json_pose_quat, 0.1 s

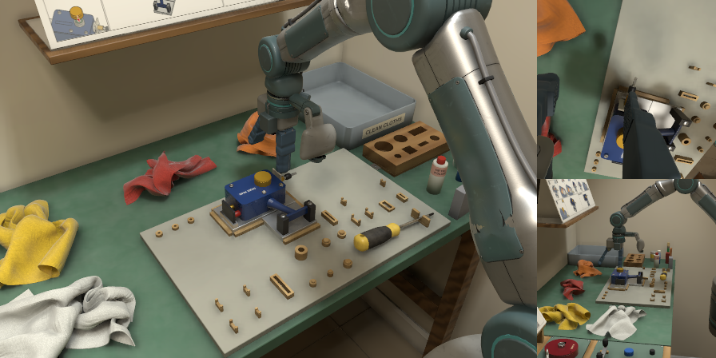R 633 -154 82, 0 0 -100, -99 12 0, 89. Base. Camera 13 436 695, 59 -53 -60, -66 -75 0
{"arm": {"position": [0.633, -0.154, 0.082], "rotation": [0.001, 0.664, -0.747, 0.000], "gripper": 0.089}, "base": [0.000, 0.000, 0.000]}

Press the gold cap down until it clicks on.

{"arm": {"position": [0.634, -0.153, 0.082], "gripper": 0.090}}
